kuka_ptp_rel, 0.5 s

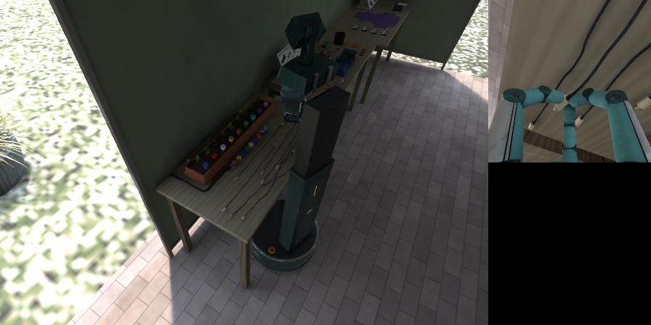R joints 54 29 64 -41 -98 -75, 287 -420 860, 3 -11 -99, 95 33 -1, 10, tips 0 -19 137, 8 5 135, -10 6 135. Torso joints 760. Base. Camera -680 911 2154, 53 -43 -73, -63 -77 -1

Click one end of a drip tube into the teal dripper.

PTP_REL {A1 0.00, A2 -0.05, A3 0.16, A4 -0.01, A5 -0.08, A6 -0.07}
GRIP(0.0)
SET_thumb({thumb_x 0.0, thumb_y 3.7, thumb_z -1.7})
SET_index({index_x -5.5, index_y -2.9, index_z -3.5})
SET_middle({middle_x 4.7, middle_y -3.0, middle_z -3.9})
